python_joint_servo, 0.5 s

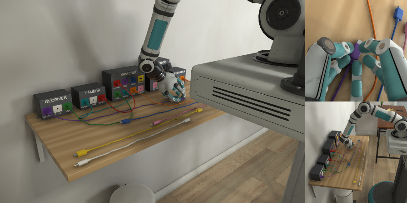R joints 1 61 93 -58 55 -103, 566 -181 942, -14 -69 -71, -88 41 -22, 22, tips 0 -20 146, 19 -6 147, 11 16 147, -9 15 146, -16 -7 146. Torso joints 862. Base. Camera -161 588 1336, 71 -59 -38, -63 -77 1
arm.servo_j([0.015, 1.065, 1.622, -1.017, 0.955, -1.804])
arm.gripper.move(0.022)
arm.move_thumb(0.000, -0.020, 0.146)
arm.move_index(0.019, -0.006, 0.147)
arm.move_middle(0.011, 0.016, 0.147)
arm.move_ring(-0.009, 0.015, 0.146)
arm.move_little(-0.016, -0.007, 0.146)
torso.move(0.862)
base.move(0.000, 0.000, 0.000)

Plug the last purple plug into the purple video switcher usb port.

arm.servo_j([0.009, 1.081, 1.611, -1.017, 0.956, -1.796])
arm.gripper.move(0.005)
arm.move_thumb(0.000, -0.010, 0.147)
arm.move_index(0.010, -0.003, 0.147)
arm.move_middle(0.006, 0.008, 0.147)
arm.move_ring(-0.006, 0.008, 0.146)
arm.move_little(-0.010, -0.003, 0.146)
